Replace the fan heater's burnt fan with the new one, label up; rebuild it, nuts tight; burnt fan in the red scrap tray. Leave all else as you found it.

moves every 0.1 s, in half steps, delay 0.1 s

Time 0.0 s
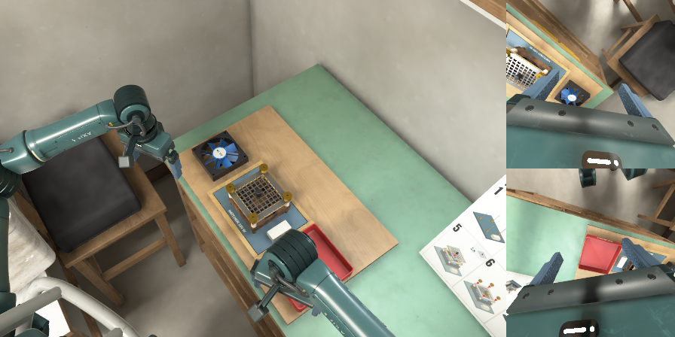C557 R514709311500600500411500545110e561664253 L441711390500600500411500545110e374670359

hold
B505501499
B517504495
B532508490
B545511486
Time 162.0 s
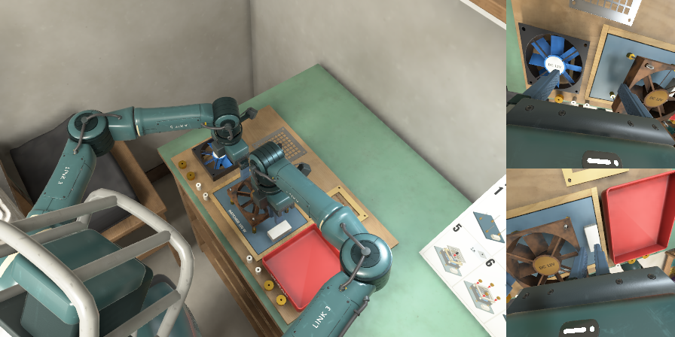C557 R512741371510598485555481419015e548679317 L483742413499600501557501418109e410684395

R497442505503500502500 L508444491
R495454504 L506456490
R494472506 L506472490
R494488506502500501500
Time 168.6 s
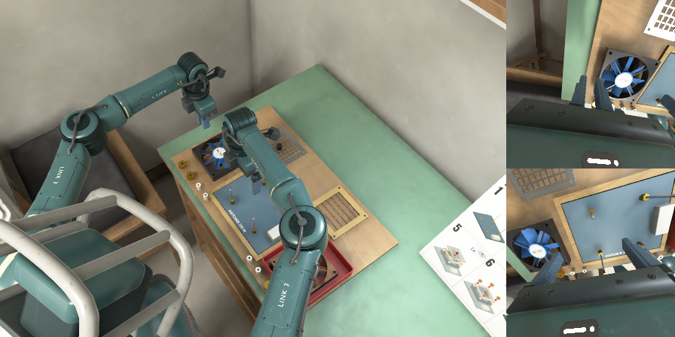C557 R492744401500600499556500417110e523684333 L461745446500600499556499417016e406687396

hold
hold
hold
hold
R501508503 L498506499
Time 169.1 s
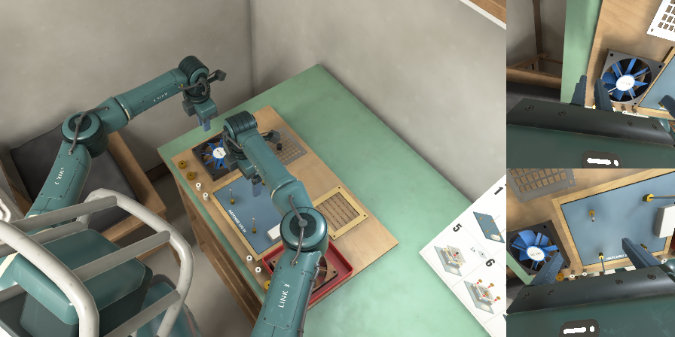C557 R492744401500600500556500417110e523684333 L461745446500600499556500417016e406687396

R500516504500498500500 L497514498503498499500
R498530503 L496528495
R498538503 L496536495
R500538504 L496538495
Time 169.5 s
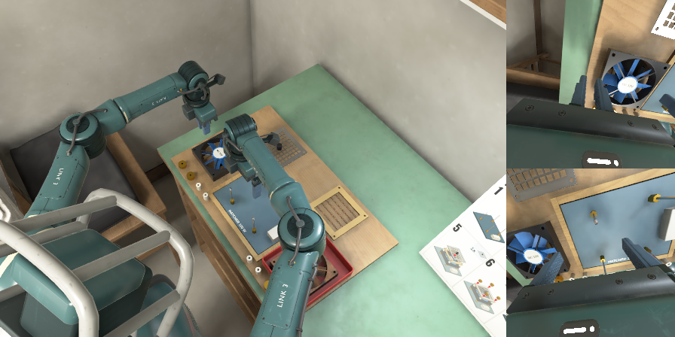C557 R491750402500600500557500418110e522687333 L461750445500600501557501418016e404689396

R501534503 L497532498
R499526502 L498524499
R497518501 L501518498
R496510502 L505512496
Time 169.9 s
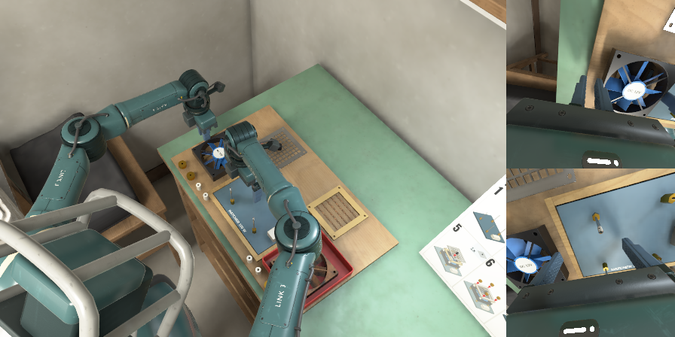C557 R491756402500600500557500418110e521691334 L460756445500600501557500418016e404692396

R496504507 L507504492
R495500509 L506500490
R494500510 L506500490
R492500509 L509500489498500499500
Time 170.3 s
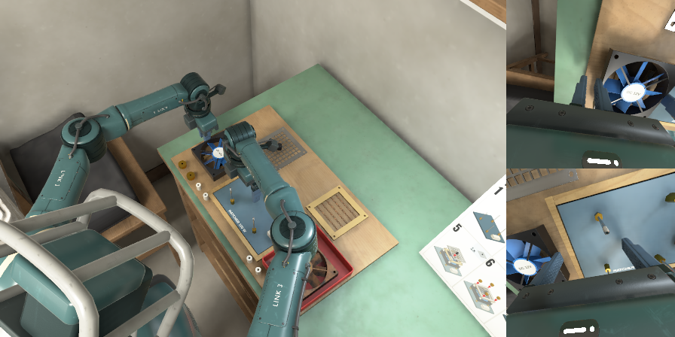C557 R491756403500600499557499418109e518691334 L460756444499600502557502418015e404692396

hold
hold
R492492505 L511492490
R491478507 L511478490
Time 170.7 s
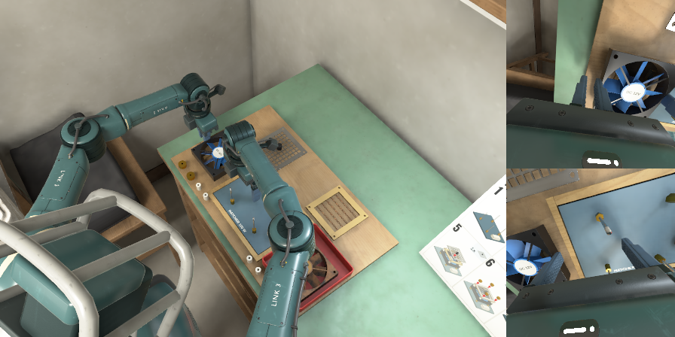C557 R491756403501600499557499418109e518691335 L460756444499600502558502418015e403692396

R493448508 L511448490
R493420503 L512422488
R500402493 L519404476e498450499
R511402478 L529404459
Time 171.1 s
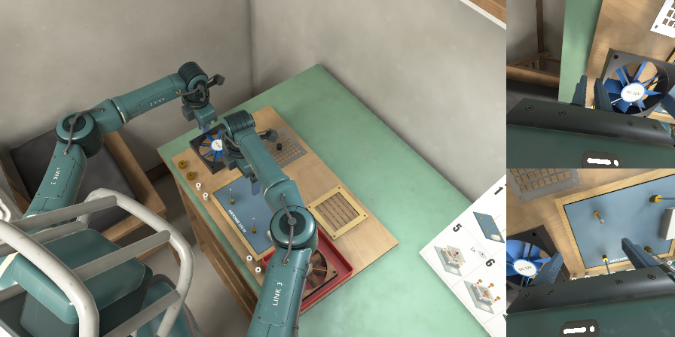C557 R492739401501600499556498417109e520683334 L462739442499600502558502418015e403685396

R531426451 L548430431
R550460425 L568462406
R561482410 L579484391
R564490405 L580494385
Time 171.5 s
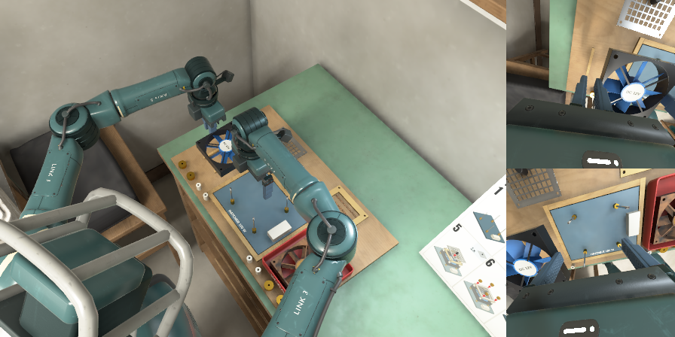C557 R502732387502600499556498417109e540676323 L472732428499600502558503418014e405680396

R561494406 L578498386
R556496415 L574498393
R541496436 L558498416
R524496461 L540500440
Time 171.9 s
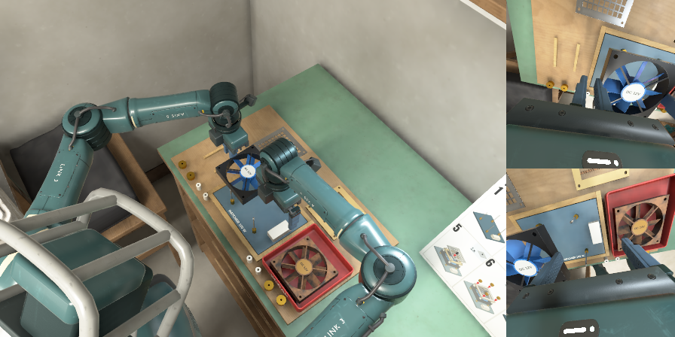C557 R516732366501600499557499418109e557676307 L485732408498600503558503418015e412679395

R506496485503500502500 L523500465
hold
hold
hold
hold
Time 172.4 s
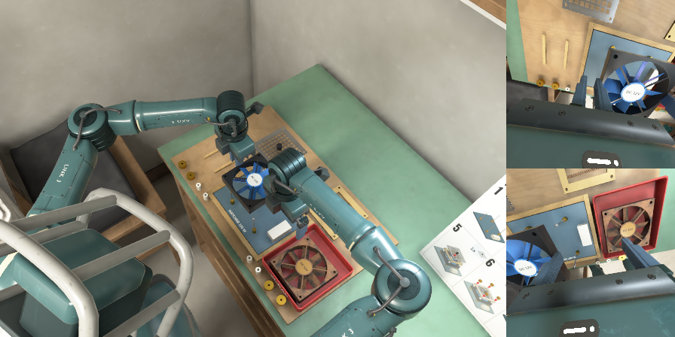C557 R517732365501600499556498417109e559675304 L487732406499600502558503418014e413679394

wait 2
R497500498503502502500 L515502479495506497500
R500504488503504502500 L522506471495508497500
R503506488505504503500 L525508470497508498500
R501506494505504503500 L522510476
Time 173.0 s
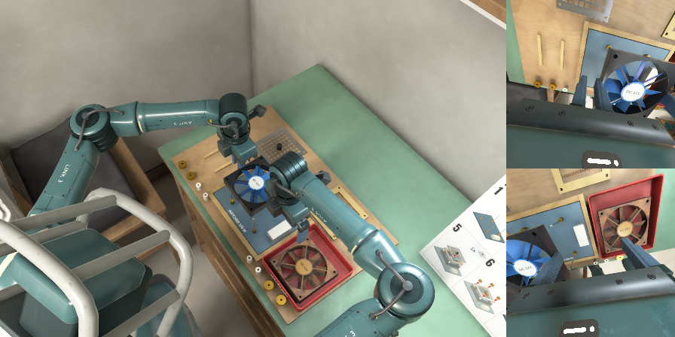C557 R518733362501600499555498416109e561676302 L489733404499600502555502417014e415680394

R497508501 L514512480
R494510506 L509512485
R492508509 L508510486
R492506509 L509508489
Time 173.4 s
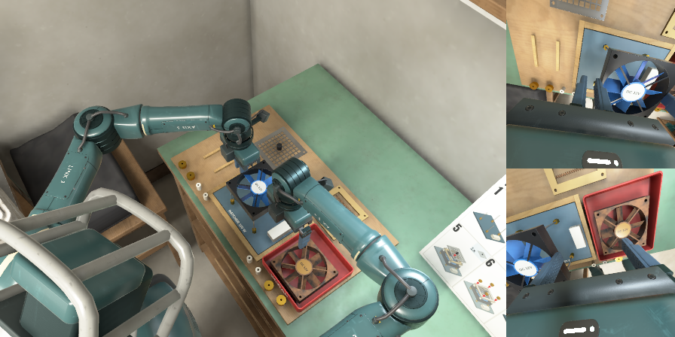C557 R518736361501600498554498416108e562677301 L489736403499600502555502416014e416681394

R492504509 L509506489
hold
hold
L508498486
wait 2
R495510509 L508512486
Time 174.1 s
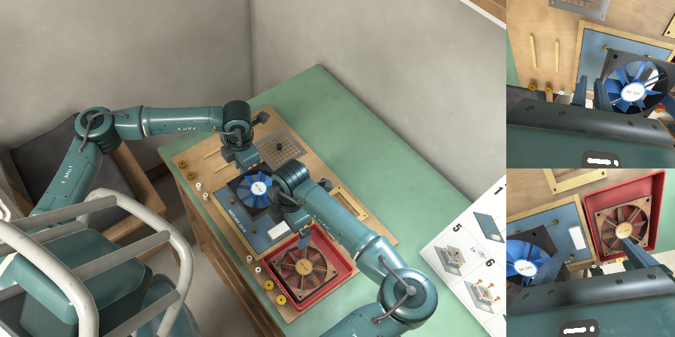C557 R518737361501600498554498416108e562678301 L490737403499600502555502416014e416681394

R495526509 L508528486
R492540509 L510542487
R492544509 L509546489
R492546509 L508548486
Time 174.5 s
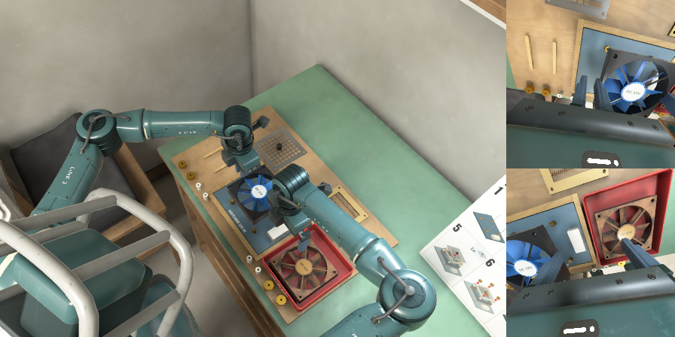C557 R518743361501600498554498416108e562682302 L490743403499600502555502416014e416685394

R494542510 L508546486
R492530509 L510532487
R492516509 L509518489
Re499496502 L508508486e503508499
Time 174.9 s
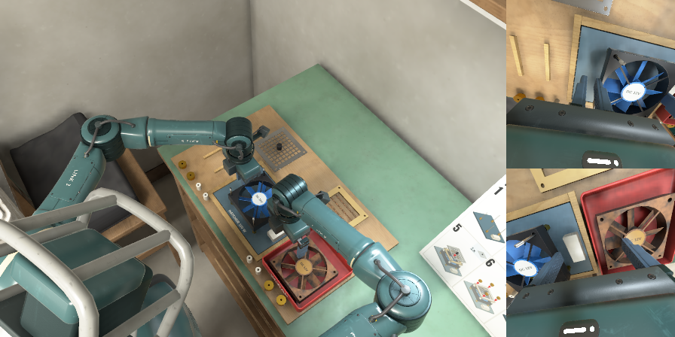C557 R518752361501600498554498416109e562685302 L490751403499600502555502416015e417689394

Le503494499
hold
hold
hold
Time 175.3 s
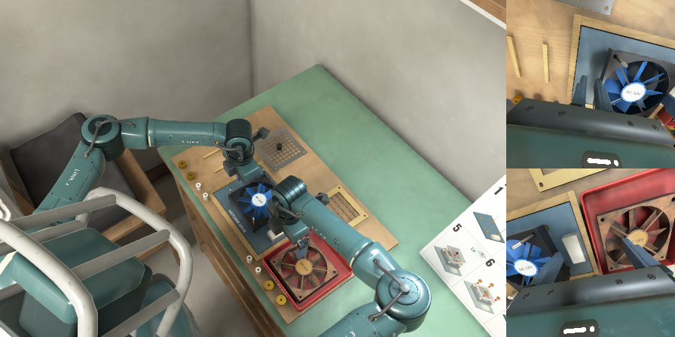C557 R518752361501600499554498416109e562684302 L489752403499600502555502416014e417688394

R497498505 L508498491
R499498502 L506498494
R501498498 L501498498
R502498497 L499498502
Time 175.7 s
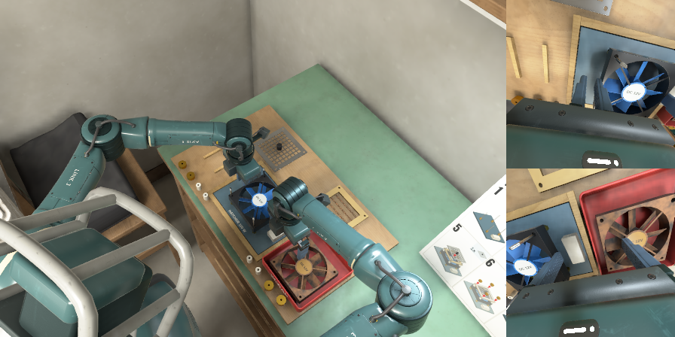C557 R519752360500600500554499416110e562684301 L490752403499600501554501416016e416688394

hold
R501496498 L499496502
R500484500 L498486499
R498470499 L498470499
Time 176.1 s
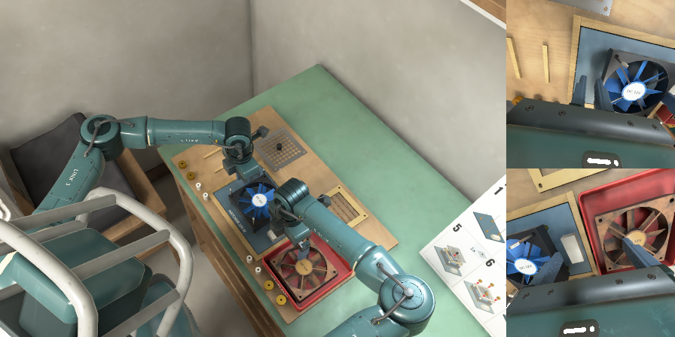C557 R519751360500600500554500416110e563684300 L489751403500600500554500416016e416687394

R491458495 L492442498
R478458489500498500460 L480424495
R454480479500498500460 L453430486500498500500
R430508470500498500460 L426452476500498500510
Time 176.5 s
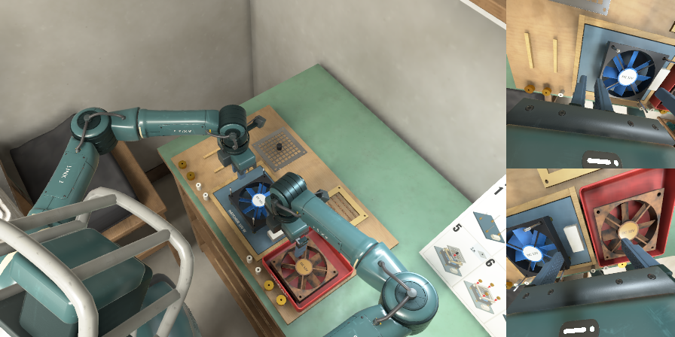C557 R514744357500600501555501416099e562680301 L484737402500600501554500416016e410681395

R418524462498496499460 L407486472500496500500
R418528462500496500460 L407518472
R436522471500498500460 L427552477
R460514481500498500460 L453570486499498502500
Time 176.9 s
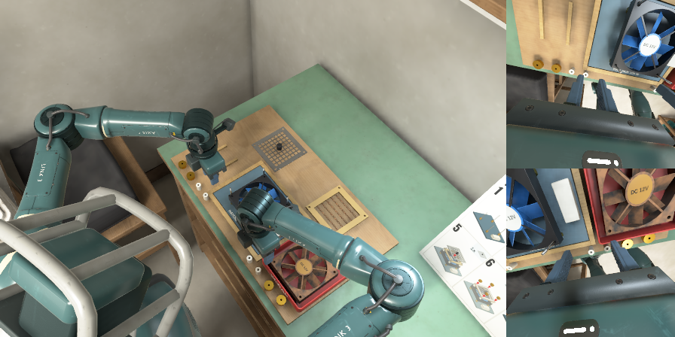C557 R497748350500600501556500417063e558682307 L466740396501600501556501417026e392682396

R482506491499498502464 L476564493
L492542498
L500520500
hold
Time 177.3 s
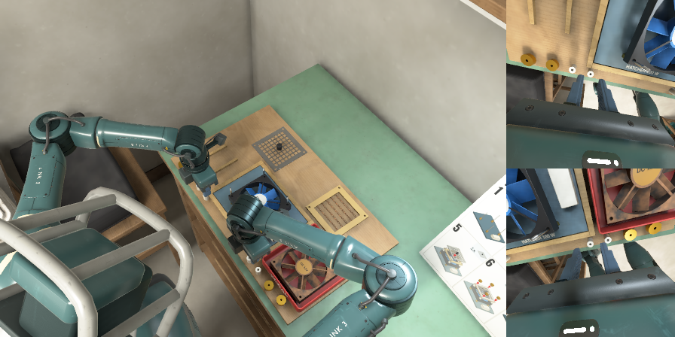C557 R495749349500600500557500418027e557683308 L463749395500600501557501418026e389687396

hold
L500500500
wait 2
R500512500
R497524501501500498500
R497538501
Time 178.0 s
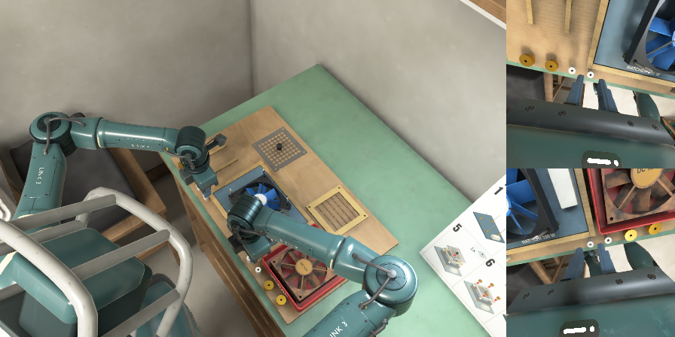C557 R495752349500600500557500418027e557684309 L463749395500600501557501418026e389687396

R497544501500502500500
R498538499
R500524500
R500512500
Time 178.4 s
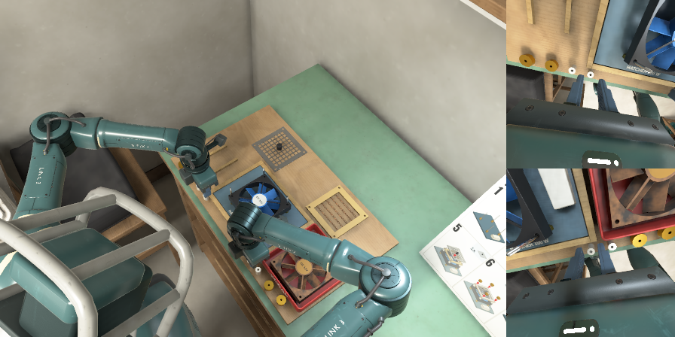C557 R495759349500600500556500417027e556689309 L463749395500600501557501418026e389687396

hold
hold
R500498500500500500474
hold
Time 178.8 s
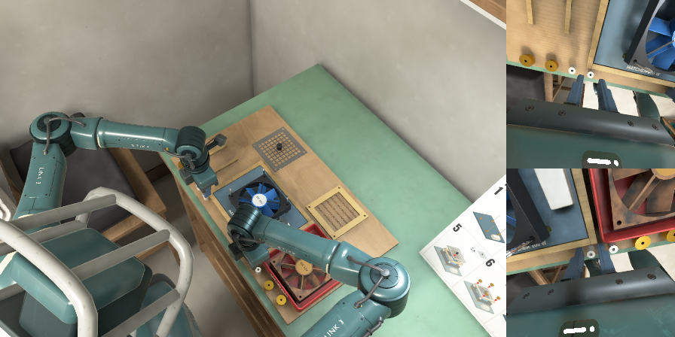C557 R495760349500600500556500417022e556689309 L463749395500600501557501418026e389687396

R500500500
hold
hold
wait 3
R500486500
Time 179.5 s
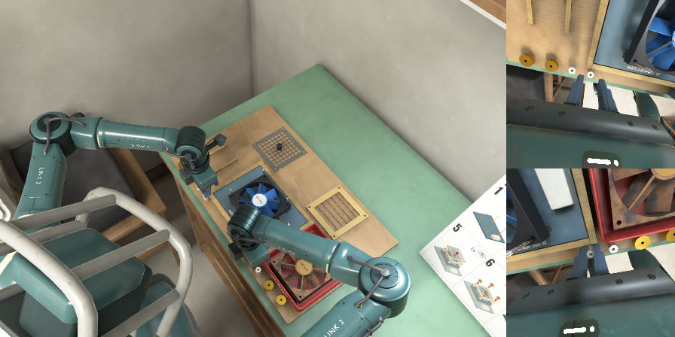C557 R495760349500600500556500417013e556689309 L463749395500600501557501418026e389687396

R500466500498500499500
R500436500e501458498 Le499500502
R499412502
R509402512
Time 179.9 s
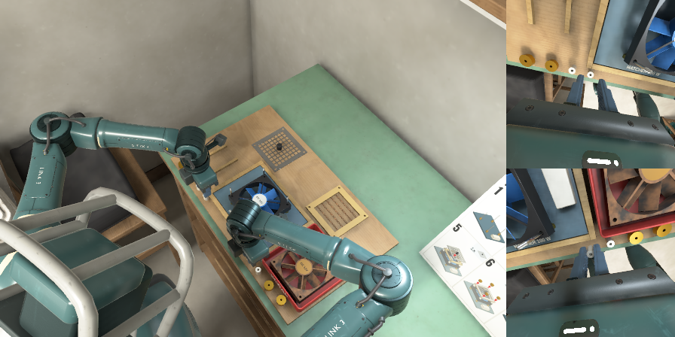C557 R495750349501600500556500417013e557681309 L463750395500600501557501418026e389687396

R520406528
R538432553499500502500
R554460574
R563482586
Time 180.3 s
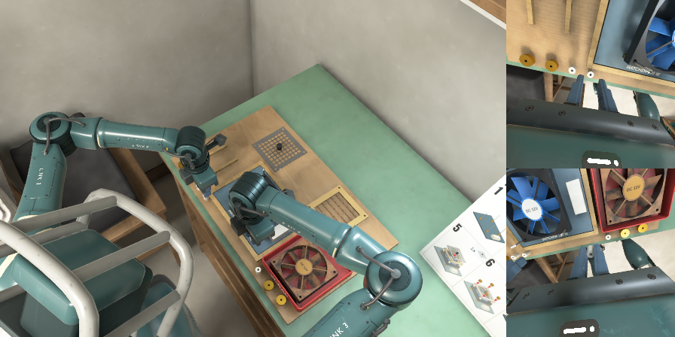C557 R501733357500600500556500417013e556675308 L463749395500600501557501418026e389687396

R565492590
R563498586
R559500580
R544502559
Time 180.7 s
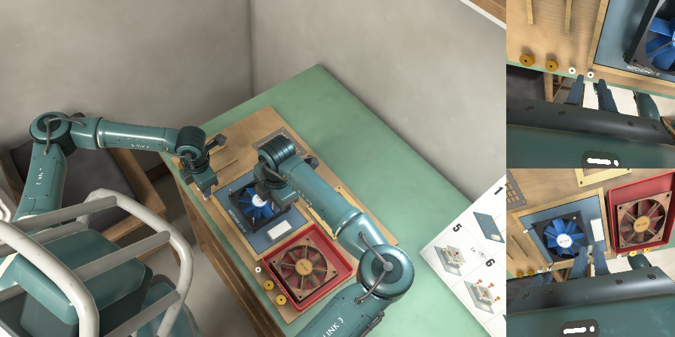C557 R516731378500600499556499417013e552676313 L463749395500600501557501418026e389687396

R527502537
R512502519503498499500
hold
R502500501500500500500
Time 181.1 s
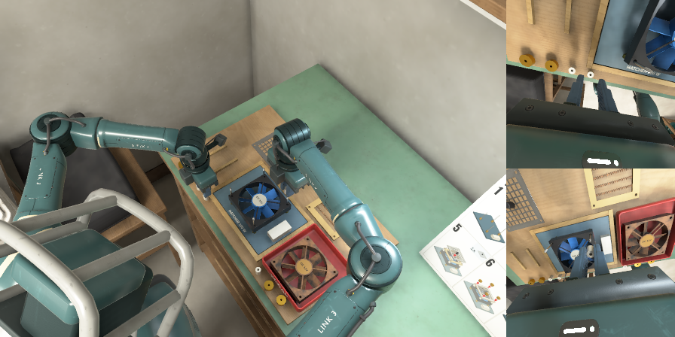C557 R519731383500600500557500418013e550677315 L463749395500600501557501418026e389687396

R500500500
hold
hold
hold
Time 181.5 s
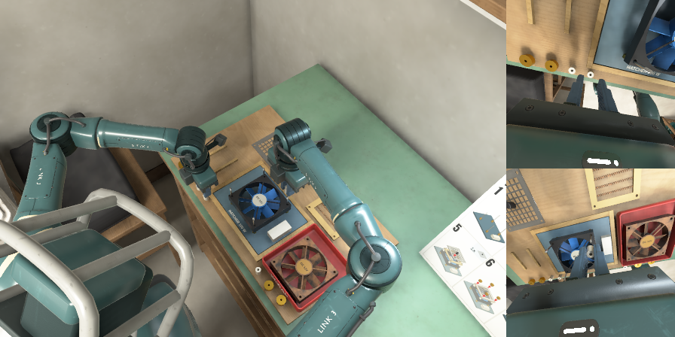C557 R519731383500600500557500418013e550677315 L463749395500600501557501418026e389687396

R500512500
R502524501
R502526501
R502522501
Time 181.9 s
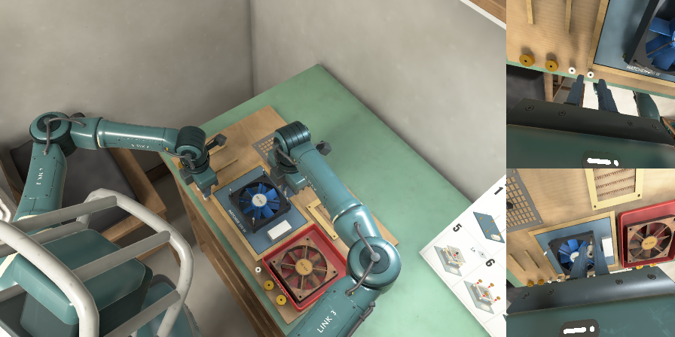C557 R519735383500600500557500418013e550679315 L463749395500600501557501418026e389687396

R500516500
R500516500
R500524500
R500534500
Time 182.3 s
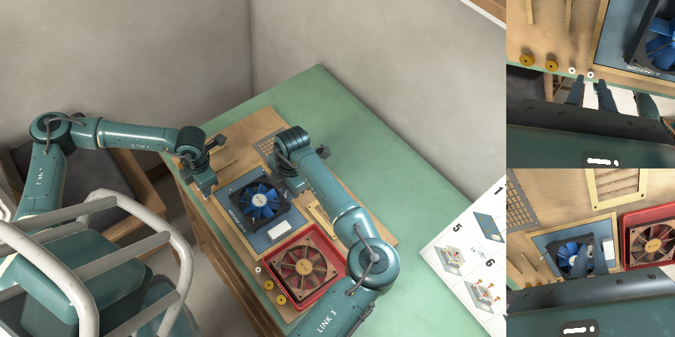C557 R519739383500600500557500418013e551681315 L463749395500600501557501418026e389687396

R500540500
R500542500
R500532500
R500518500
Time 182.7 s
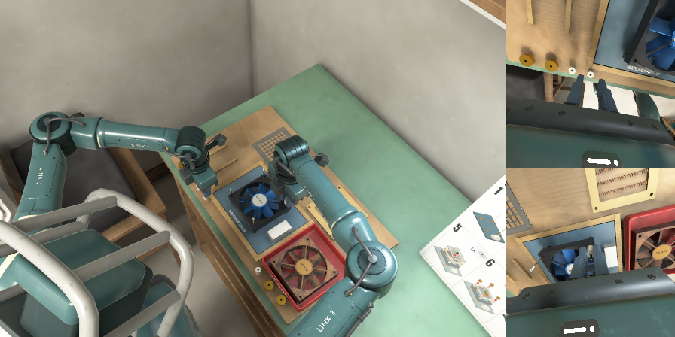C557 R519747383500600500557500418013e551685316 L463749395500600501557501418026e389687396

R500508500
hold
hold
R500500500
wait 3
R500500500500500500513 L500510500498500499500
L500524500
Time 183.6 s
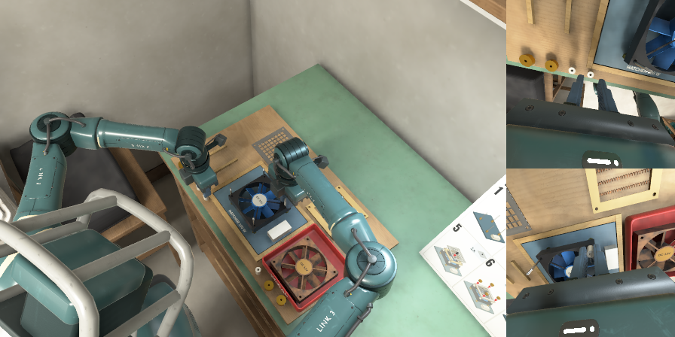C557 R519747383500600500557500418013e551685316 L463750395500600500557500418026e389687396

L500538500
L500542500
L500536500
L499524502
